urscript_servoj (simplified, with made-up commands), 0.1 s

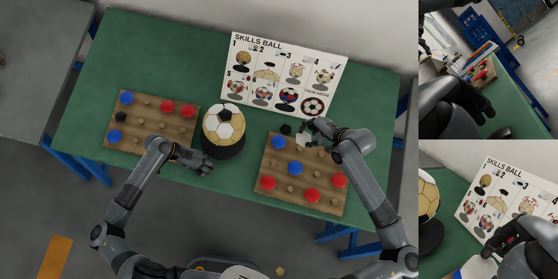R joints 41 67 -32 105 89 -59 23, 614 -200 990, -15 39 -91, 93 37 0, 20, tips 16 22 123, 26 72 125, 6 45 64, -14 43 57. L joints 20 43 -21 95 103 -77 -74, 502 148 806, -2 -36 -93, 8 93 -36, 40, tips 17 -18 123, 26 -74 125, 6 -74 125, -13 -40 67. Torso joints 629. Base. Camera 103 66 2334, 32 4 -95, 13 -99 0
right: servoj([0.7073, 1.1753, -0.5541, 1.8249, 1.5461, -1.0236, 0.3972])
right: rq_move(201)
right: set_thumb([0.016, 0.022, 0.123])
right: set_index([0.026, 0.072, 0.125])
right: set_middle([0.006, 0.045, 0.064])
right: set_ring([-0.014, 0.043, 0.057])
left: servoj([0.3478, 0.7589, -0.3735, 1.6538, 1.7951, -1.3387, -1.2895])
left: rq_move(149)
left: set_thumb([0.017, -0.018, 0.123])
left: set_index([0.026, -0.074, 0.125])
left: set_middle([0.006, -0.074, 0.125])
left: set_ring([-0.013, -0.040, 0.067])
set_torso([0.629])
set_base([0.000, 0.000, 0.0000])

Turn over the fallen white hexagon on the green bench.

right: servoj([0.7094, 1.1736, -0.5554, 1.8230, 1.5453, -1.0246, 0.3975])
right: rq_move(241)
right: set_thumb([0.018, 0.028, 0.122])
right: set_index([0.026, 0.065, 0.124])
right: set_ring([-0.013, 0.043, 0.056])
left: servoj([0.3464, 0.7617, -0.3691, 1.6495, 1.8005, -1.3450, -1.2940])
left: rq_move(86)
left: set_thumb([0.017, 0.002, 0.122])
left: set_index([0.027, -0.083, 0.125])
left: set_middle([0.006, -0.084, 0.125])
left: set_ring([-0.013, -0.040, 0.066])
set_base([0.000, 0.000, -0.0001])
